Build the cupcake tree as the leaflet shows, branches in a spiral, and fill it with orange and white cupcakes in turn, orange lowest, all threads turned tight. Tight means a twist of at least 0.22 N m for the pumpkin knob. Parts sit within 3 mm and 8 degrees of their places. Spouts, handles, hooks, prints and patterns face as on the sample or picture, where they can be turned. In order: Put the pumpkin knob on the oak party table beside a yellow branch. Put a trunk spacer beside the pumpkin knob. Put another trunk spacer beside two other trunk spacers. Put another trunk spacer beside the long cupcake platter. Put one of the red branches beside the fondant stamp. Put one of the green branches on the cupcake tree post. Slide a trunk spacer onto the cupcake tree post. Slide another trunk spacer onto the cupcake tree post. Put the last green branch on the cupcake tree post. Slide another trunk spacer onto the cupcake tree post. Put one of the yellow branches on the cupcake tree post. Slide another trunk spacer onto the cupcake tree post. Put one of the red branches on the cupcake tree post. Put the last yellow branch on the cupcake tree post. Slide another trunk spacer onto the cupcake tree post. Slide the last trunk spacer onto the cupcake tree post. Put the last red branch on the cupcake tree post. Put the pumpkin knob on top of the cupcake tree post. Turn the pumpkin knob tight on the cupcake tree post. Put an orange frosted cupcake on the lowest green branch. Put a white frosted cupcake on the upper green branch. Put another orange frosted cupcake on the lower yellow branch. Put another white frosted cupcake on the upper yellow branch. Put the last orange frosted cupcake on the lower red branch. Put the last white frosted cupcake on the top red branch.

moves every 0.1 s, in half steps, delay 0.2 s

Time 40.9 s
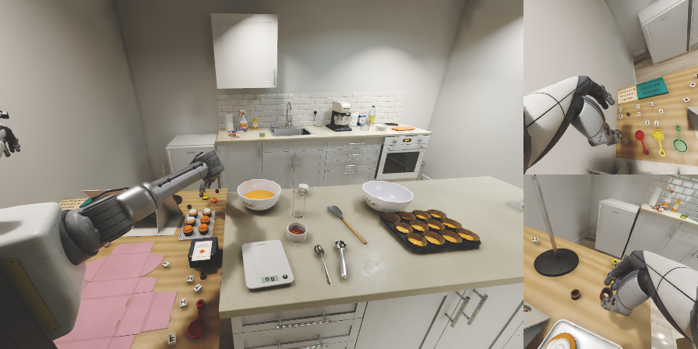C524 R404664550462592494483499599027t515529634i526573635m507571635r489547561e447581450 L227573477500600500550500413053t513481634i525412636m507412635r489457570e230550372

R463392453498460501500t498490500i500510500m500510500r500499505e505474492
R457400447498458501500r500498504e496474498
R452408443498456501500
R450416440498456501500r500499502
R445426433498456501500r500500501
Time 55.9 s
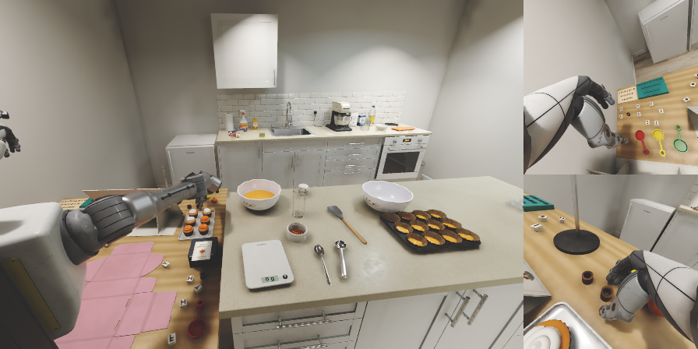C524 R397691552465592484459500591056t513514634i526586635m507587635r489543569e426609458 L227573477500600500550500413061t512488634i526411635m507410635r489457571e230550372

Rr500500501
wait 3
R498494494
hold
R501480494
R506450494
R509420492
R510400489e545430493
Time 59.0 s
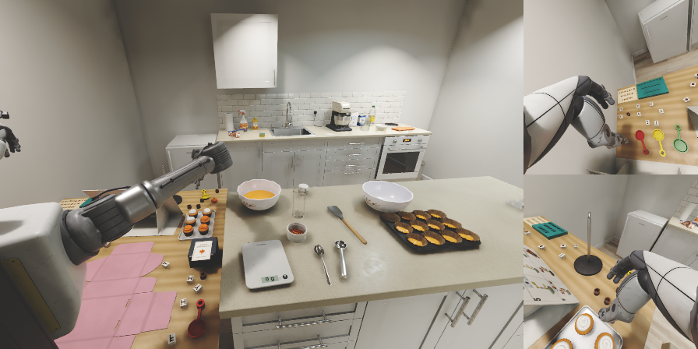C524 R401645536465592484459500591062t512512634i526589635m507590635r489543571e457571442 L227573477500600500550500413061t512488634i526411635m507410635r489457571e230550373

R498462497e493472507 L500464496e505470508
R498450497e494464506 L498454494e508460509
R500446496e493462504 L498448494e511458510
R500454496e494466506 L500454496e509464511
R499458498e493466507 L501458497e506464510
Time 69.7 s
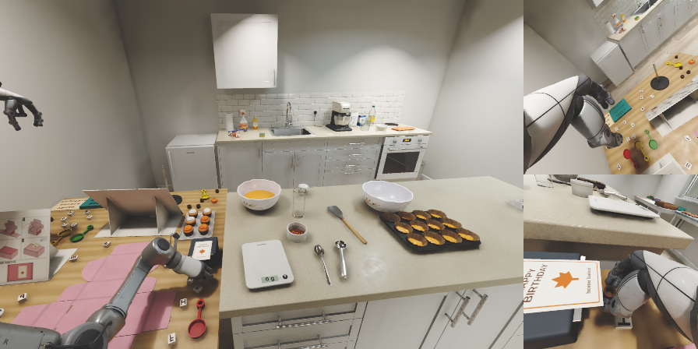C524 R436691416513592537594500466030t515528633i525575635m507575635r489544570e391642318 L263544473500600500496500400061t512488634i526411635m507410635r489457571e209521383

Rt501506500i500496500m500495500
Rt501506500i500492500m500492500
Rt501505500i500494500m500495500
Rt501505500i500495500m500495500
Ri500495500m500496500
Rt501504500
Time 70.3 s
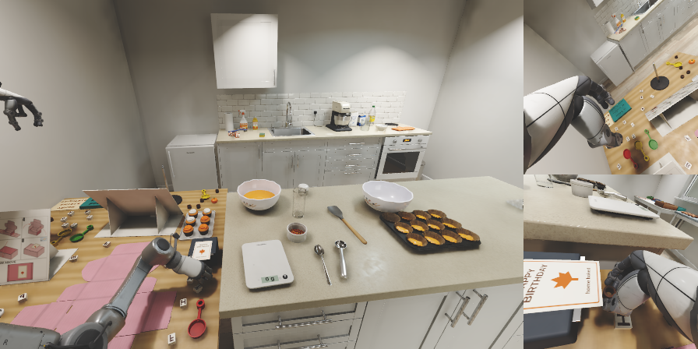C524 R436691415513592537594500466026t515529634i526572635m507571635r490543572e391642318 L263544473500600500496500400061t512488634i526411635m507410635r489457571e210521383

R497498499500500500500t500506498i500498499m500498499r500500499
Rt501514495i499496498m500495497r500500497
Rt501516495i499494498m499494497
R499498498t501511497i499495499r500500497
Rt500511497i499494498m500493498r500500497
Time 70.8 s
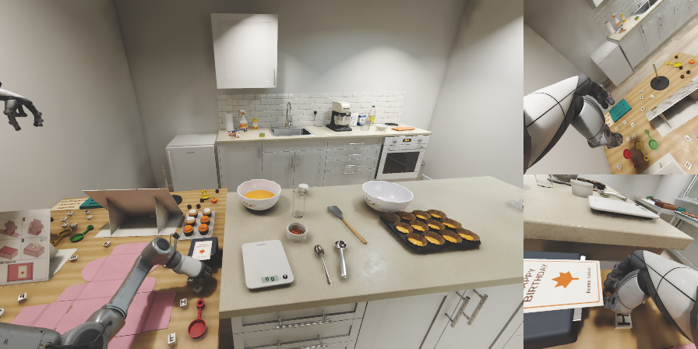C524 R436691416513592536594500466019t516533634i526568635m507569635r490543570e391642318 L263544473500600500497500400061t512488634i526411635m507410635r489457571e210521383

Rt500511497r500500497
Rt500511497m500493498r500500497
Rt500511497i499495499r500500497
R499496498t500511497r500501497
R498482497t500511497r500501497e507496503
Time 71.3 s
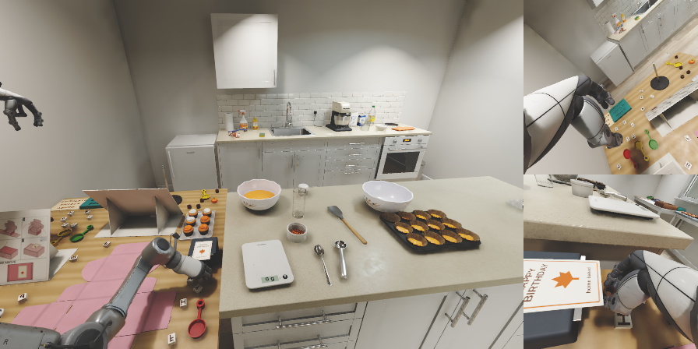C524 R436691416513592537594500466018t516534634i526567635m507569635r490543566e391642318 L263544473500600500496500400061t512488634i526411635m507410635r489457571e210521383

R495468492t500511497e511496498
R488458481500496500500t500511497r499501498
R479450475500488500500t500511497
R465430475500474500500t500512496i499494498m500493497r500501499
R451414479500462500500t500514496i499493498m500492497r500502499e532494453
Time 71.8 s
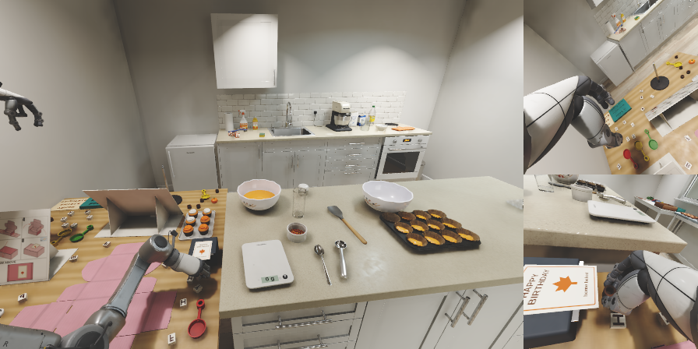C524 R434686414513592537594500467018t516534634i526567635m506569635r489545562e393642316 L263544473500600500496500400061t512488634i526411635m507410635r489457571e210521383

R437418491500454500500t500516495m500491496e534488464
R426432507500448500500t500517494i499492497m500490496e529488479
R420452523500446500500t500518494e524488497
R418470538500444500500t500518494e518486510
R423484550500444500500t500518495i498492498e517482520
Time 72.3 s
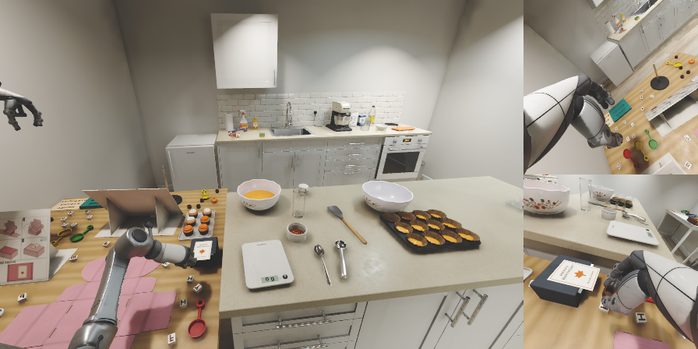C524 R420666411499592539600500503017t516534634i526567635m507568635r489547560e400641304 L263544473500600500497500400061t512488634i526411635m507410635r489457571e210521383

R426498555499444503500t500517495e517480530
R432508560499444503500t500517495e515480535
R435514565501442502500t500518494e515476542
R441522571503442501500t500518494e513472551
R446528575501444502500t500518494e508470561
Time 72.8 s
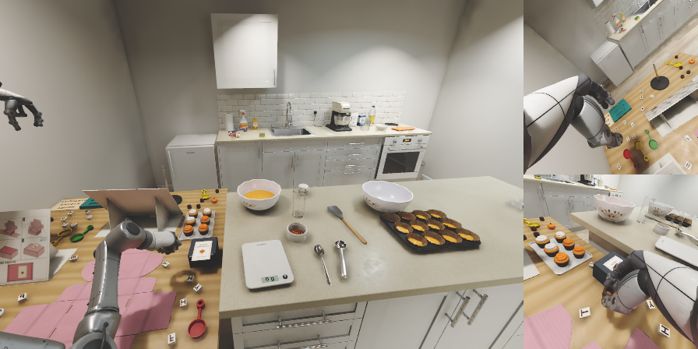C524 R398664425480592532585500552017t516534634i525567635m507568635r489547560e405636309 L263544473500600500496500400061t512488634i526411635m507410635r489457571e210521383

R454534580501446502500t500518494e504466573
R460540585501446502500t500518494
R467544590501448502500t500518494
R476546592503452501500t500518494
R486542582503462501500t500518494
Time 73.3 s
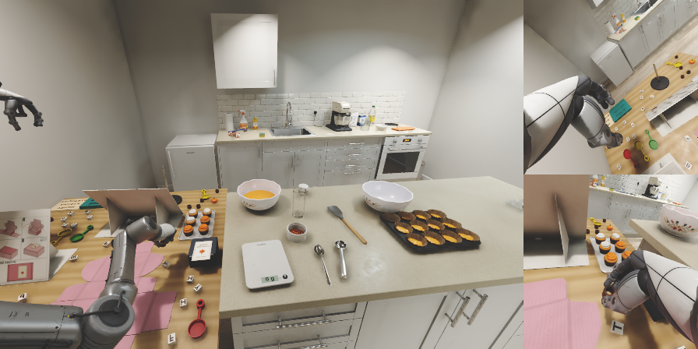C524 R384673446466592517547501588017t516534634i525567635m507568635r489547560e407628326 L263544473500600500497500400061t512488634i526411635m507410635r489457571e210521383

R495532567503474501500t500517494
R499514539503486501500t499517494
Rt499517494
Rt499514496i499494498m500491497
R501496497502502499500t499511497i499495498m500493497
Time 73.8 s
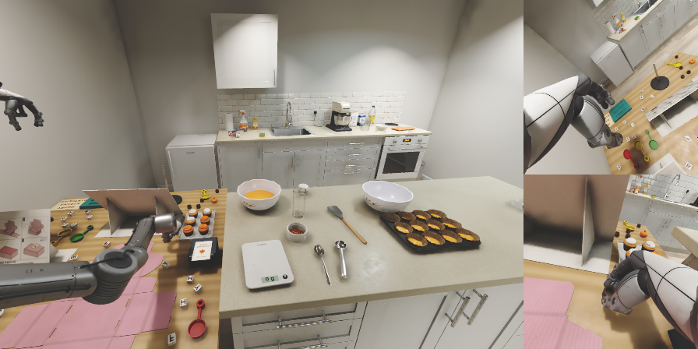C524 R381684465461592506517501599017t516534634i525567635m507568635r489547560e399616350 L263544473500600500497500400061t512488634i526411635m507410635r489457571e209521383

Rt498511497
Rt499512497
Rt499512497
Rt499513497i499496499
R497494495t499513496
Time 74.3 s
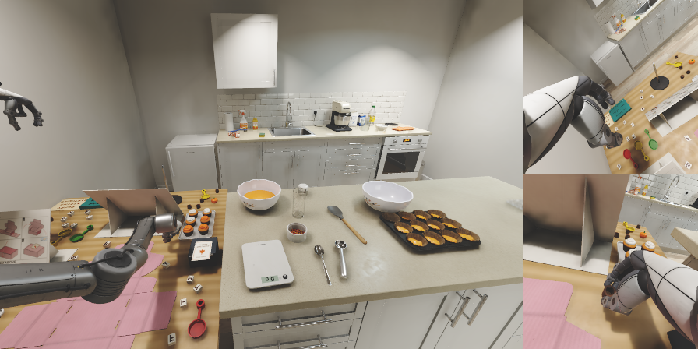C524 R381684465461592507517500598018t516533634i525566635m507568634r489547560e399616350 L263544473500600500496500400061t512488634i526411635m507410635r489457571e209521383

Rt499513496
Rt498513496
Rt498512497
Rt498512497
Rt498512497
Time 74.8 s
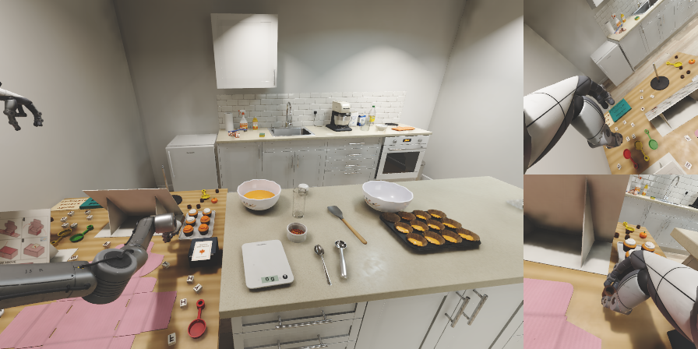C524 R381684465461592507517500598018t516533634i525567635m507568635r489547560e399617350 L263544473500600500497500400061t512488634i526411635m507410635r489457571e209521383

R498504497t498512496
R498518497t498512496
R498528497t498512496
R498530497t498512497
R498520497t498512497
R498506497t498512497
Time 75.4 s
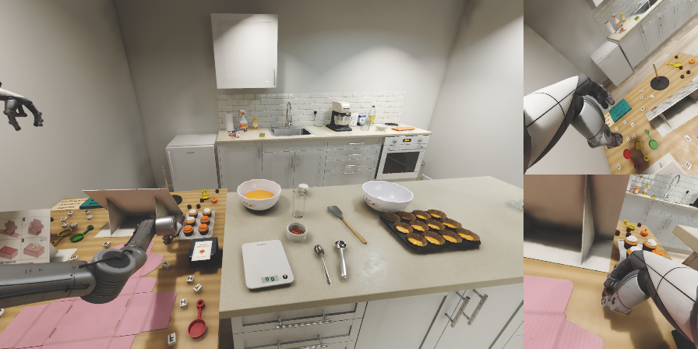C524 R381688465461592506517500598018t516533634i525567635m507568634r489547560e397617351 L263544473500600500496500400061t512488634i526411635m507410635r489457571e209521383

Rt498512497
Rt498512496
Rt498512496
Rt499506498i500498499m500496499
Rt500500501i500499500m500499500
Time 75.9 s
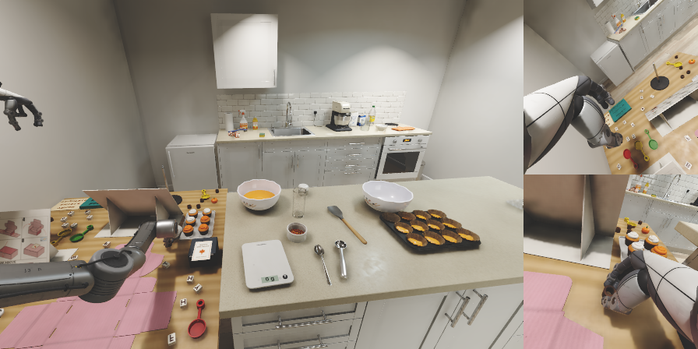C524 R381691465461592507517500598018t516533634i525567635m507568634r489547560e395618351 L263544473500600500496500400061t512488634i526411635m507410635r489457571e209521383

Rt500499500i500501500m500501500
hold
Rt500500499i500502500m500501500
Rt500499500i500502500m500501500
Rt499495500i500506500m500505500
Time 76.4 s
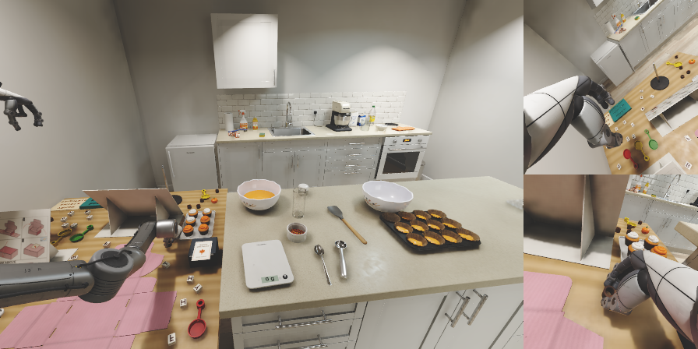C524 R381691465462592507517500598021t515531634i526568635m507570635r489547560e395618351 L263544473500600500496500400061t512488634i526411635m507410635r489457571e209521383

Rt499492500i500509500m500510500r500498505
Rt498490500i500511500m500511500
Rm500507500r500499506
Rr500499506
Rr500499505
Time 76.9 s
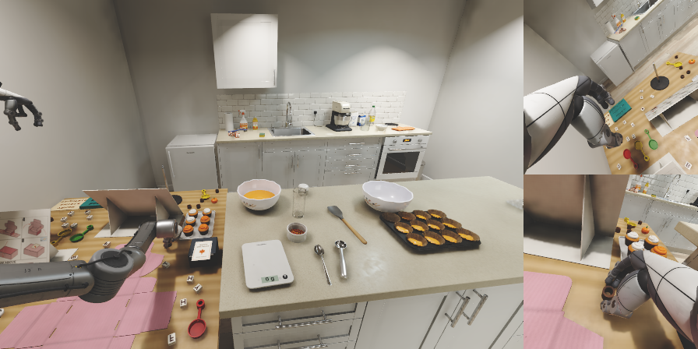C524 R381691465461592507517500598038t514524634i526577635m507579635r489545564e395618351 L263544473500600500496500400061t512488634i526411635m507410635r489457571e209521383

Rr500498504
Rr500499502
hold
hold
R503478493
R512446485500502500500
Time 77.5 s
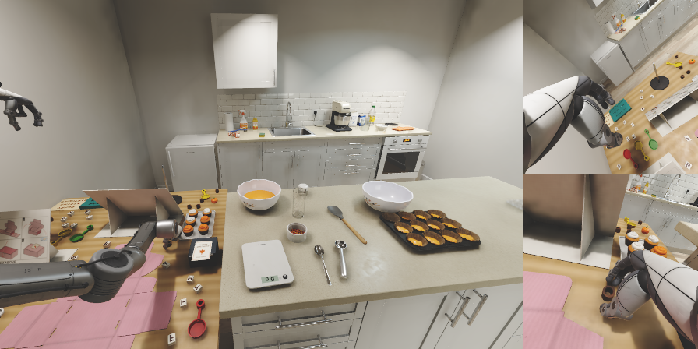C524 R381691465461592507517500598045t514520634i526581635m507582635r489543571e395618351 L263544473500600500497500400061t512488634i526411635m507410635r489457571e209521383

R526424469500508500500
R540416448503514501500
R550422430503520501500
R556434417503522501500
R560450412503524501500e557498411
